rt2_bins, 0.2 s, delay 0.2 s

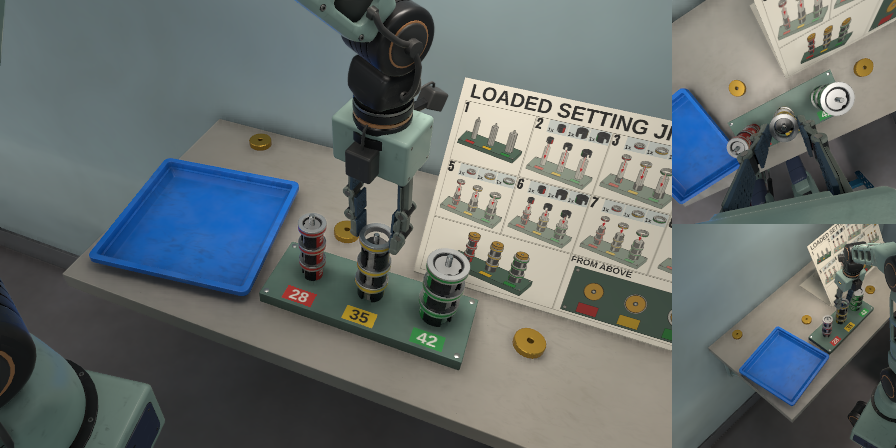R 375 -289 155, 8 -4 -100, -37 -93 0, 46. Base. Camera -133 -333 653, 70 14 -70, 22 -98 2

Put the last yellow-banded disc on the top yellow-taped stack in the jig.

0 129 129 125 128 128 128 187 128 128 128
